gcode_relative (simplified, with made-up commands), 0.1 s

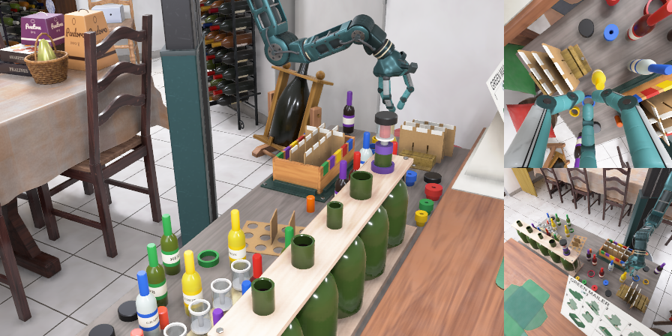R 513 -214 181, 14 -8 -99, -99 -1 -14, 15, tips 0 -16 152, 14 8 153, -14 8 152. Base. Camera 181 -1754 751, -5 89 -44, 100 4 -4

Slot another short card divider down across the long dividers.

G91 G1 X19.4 Y0.7 Z-2.1 A-0.3 B-0.6 C0.0 S14.7
